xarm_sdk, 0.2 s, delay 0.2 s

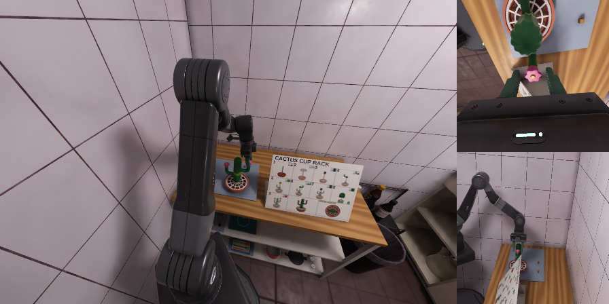R 376 -402 981, -12 -13 -98, 73 -68 0, 46. Camera -93 -40 1542, 68 -35 -65, -45 -89 0
arm.set_servo_cartesian([375.9, -402.3, 981.0, 179.9, 10.0, 47.0])
arm.set_gripper_position(358)

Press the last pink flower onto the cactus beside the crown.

arm.set_servo_cartesian([379.1, -398.9, 1011.4, 179.9, 10.0, 47.0])
